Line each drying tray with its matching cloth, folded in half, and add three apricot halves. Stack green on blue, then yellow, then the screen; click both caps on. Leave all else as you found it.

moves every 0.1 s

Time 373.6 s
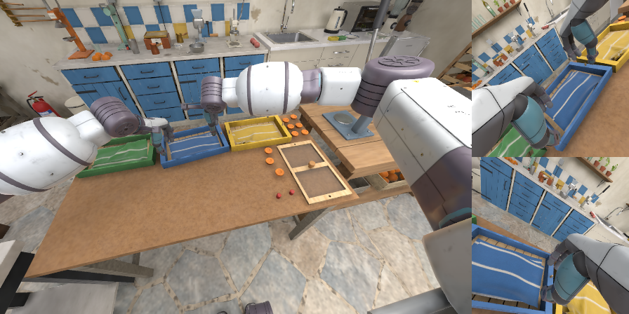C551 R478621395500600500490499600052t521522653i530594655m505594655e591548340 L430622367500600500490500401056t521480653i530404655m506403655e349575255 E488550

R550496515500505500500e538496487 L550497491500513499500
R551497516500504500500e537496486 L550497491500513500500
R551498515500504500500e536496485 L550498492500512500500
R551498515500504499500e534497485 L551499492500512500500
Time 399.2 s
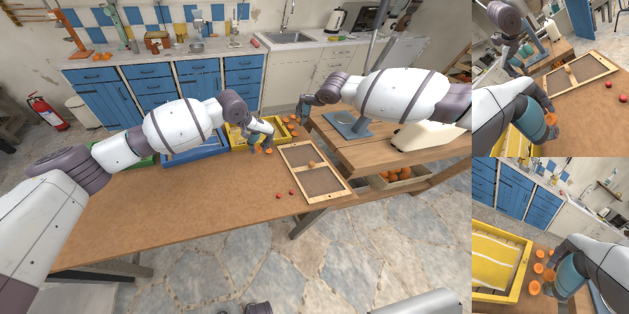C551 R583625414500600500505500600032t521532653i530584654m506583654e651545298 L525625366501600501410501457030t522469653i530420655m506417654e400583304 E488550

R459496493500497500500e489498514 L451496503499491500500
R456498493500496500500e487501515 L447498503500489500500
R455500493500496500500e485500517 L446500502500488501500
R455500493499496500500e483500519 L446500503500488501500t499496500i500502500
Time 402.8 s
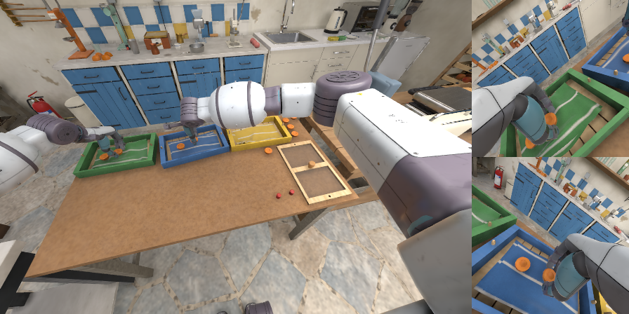C551 R449639393500600500467500594031t521532653i530584655m506583654e569557343 L363639376500600500504500400030t521469653i530420655m506417654e341571238 E488550

R500512500 L500513500
R500511500 L500511500
R500508500 L500507500t500495499i500504499m500502500
R500504500 L500504500
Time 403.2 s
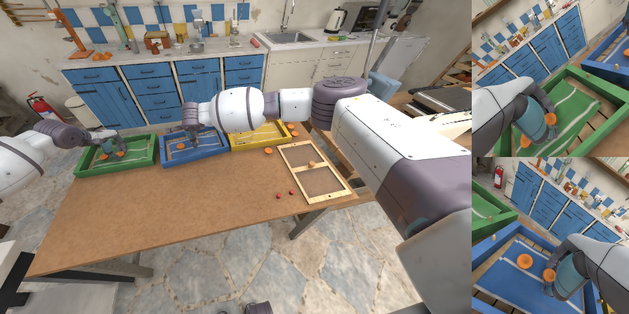C551 R449644393500600500467500594031t521532653i530584655m506583654e568560343 L363643376500600500504500400030t521469653i530420655m506417654e342573238 E488550

R500501500
hold
hold
Rt501501500i500499500 Lt501497499i500502499m500501499
Rt500501500i500499500m500499500 Lt500503500i500494500m500495500
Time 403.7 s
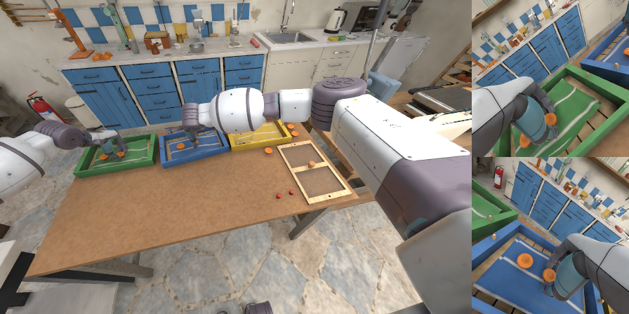C551 R449644393500600500467500594031t521532653i530584655m506583654e568561343 L363644376500600500504500400030t521469653i530421655m506417655e342573238 E488550

Rt500499500i500501500m500501500 Lt500509500i500486500m500490500
Lt500510500i500485500m500488500
Rt500499500i500501500m500502500
Rt500499500i500502500m500502500
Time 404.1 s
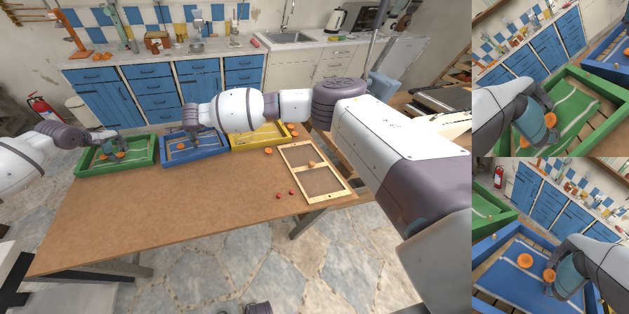C551 R449644393500600500467500594034t521530653i530585655m506585654e568561343 L363644376500600500504500400053t521479653i530405655m506405654e342573238 E488550

Rt500495500i500505500m500505500
Rt500492500i500508500m500508500
Rt500492500i500507500m500508500
hold
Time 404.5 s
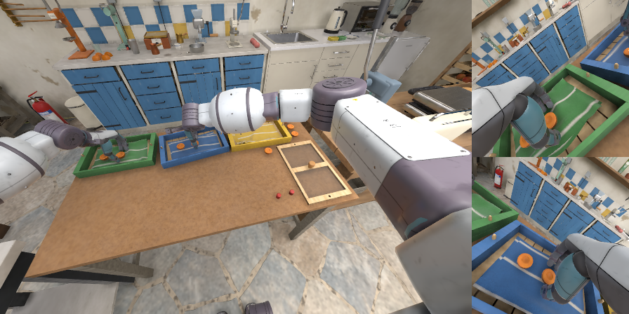C551 R449644393500600500467500594049t521524653i530593655m506593654e568561343 L363644376500600500504500400055t521480653i530404655m506404654e342573238 E488550

hold
hold
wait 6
R500499500 L500499500
R500497500 L500497500e499495501
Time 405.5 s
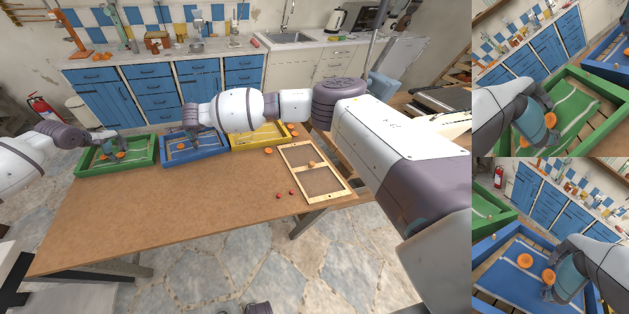C551 R449644393500600500467500594053t521521653i530594655m506595654e568561343 L363644376500600500504500400055t521480653i530404655m506404654e342573238 E488550

R500492500 L500492500
R500487500 L500487500
R501483500e502488502 L501483499
R502481501 L502481500
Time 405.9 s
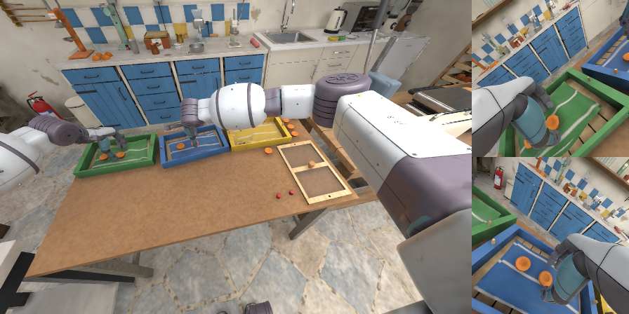C551 R449639393500600501467499594053t521521653i530594655m506595654e569558343 L363638376500600500504500400055t521480653i530404655m506404654e341571238 E488550

R506479503 L508480501500501500500
R512480505499501500500 L516481501500503500500
R519480509 L524481501500504500500
R524481510500501500500e520487499 L529481501499504500500
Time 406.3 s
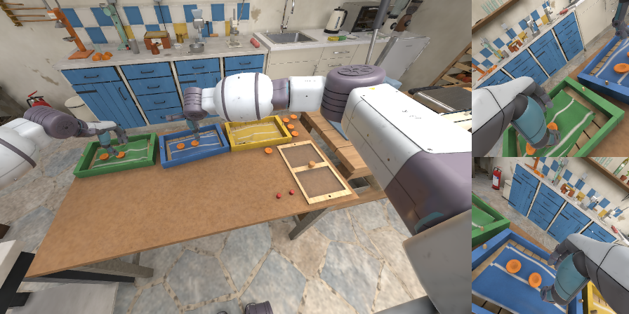C551 R455631396500600500468500595053t521521653i530595655m506595654e573553343 L370631376500600500500500400055t521480653i530404655m506404654e341569239 E488550

R527484511500502500500e522486498 L535483502499505500500
R530487512 L539487502500507500500
R535493515499503500500 L544493501500509500500e504500512
R539497516500503500500 L550498501500511499500e506502515
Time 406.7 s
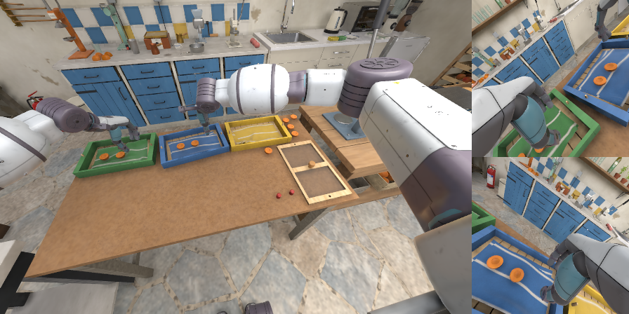C551 R467626401500600500471500596053t521521653i530595655m506595654e583549342 L386626376499600500490500400055t521480653i530404655m506404654e342569243 E488550

R542500518500504500500 L553500502500512499500e508504518
R543501518500504500500 L553501502500513500500
R543502517500504500500 L554501502500513500500
R542501517500504500500e527498491 L553501502500513500500
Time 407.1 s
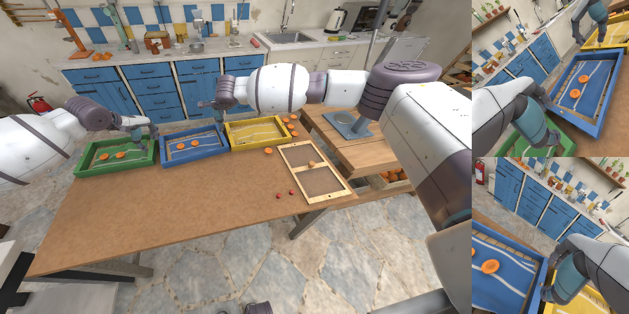C551 R484626408500600500476500597053t521521653i530595655m506595654e595549338 L408626377499600500473500404055t521480653i530404655m506404654e346571250 E488550

R542501517500504500500e526496491 L554501502500512499500
R542501518500504500500e524497491 L554501502500512499500
R543501517500504499500e524499490 L553501502499512499500
R542500518500504500500e523499490 L553500502500513500500
